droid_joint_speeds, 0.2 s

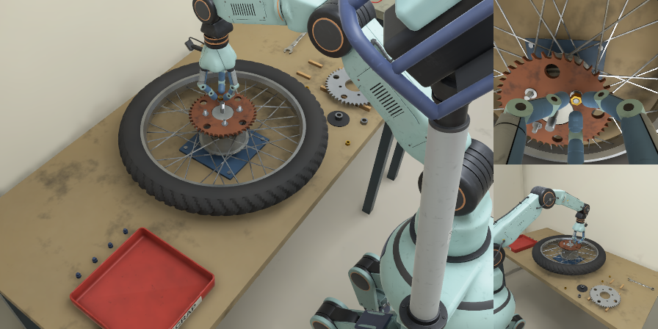R joints -1 38 63 3 73 114, 585 23 156, -7 5 -100, -41 -91 -2, 19, tips 0 -17 147, 15 8 146, -15 9 147. Torso joints 194. Base. Camera -168 777 1083, 44 -49 -75, -76 -66 -1

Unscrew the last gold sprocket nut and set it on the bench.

[0.01, -0.01, 0.08, 0.03, -0.09, 1.12, 0.87, 0.000, 0.000, 0.000, 0.000, 0.000, 0.000, 0.000, 0.000, 0.000, 0.000, 0.000, 0.000, 0.00]
